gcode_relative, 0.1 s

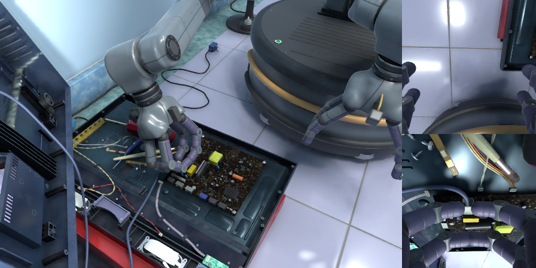R 561 -222 95, -1 46 -89, -100 -2 1, 7, tips 22 -14 157, 22 12 157, -22 7 154, -22 -6 154. L 421 96 204, 0 0 -100, 0 -100 0, 151, tips 22 88 176, 22 -88 176, -22 -88 176, -22 88 176. Camera 975 55 666, -63 -36 -69, -51 86 2

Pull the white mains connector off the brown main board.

T1 G91 G1 X-0.1 Y-0.2 Z1.3 A0.0 B0.0 C0.0 S0.0
T1 M100 (thumb) 0.2 -1.4 2.5
T1 M100 (index) 0.0 2.0 3.0
T1 M100 (middle) 0.0 2.4 2.9
T1 M100 (ring) 0.0 -2.0 2.9
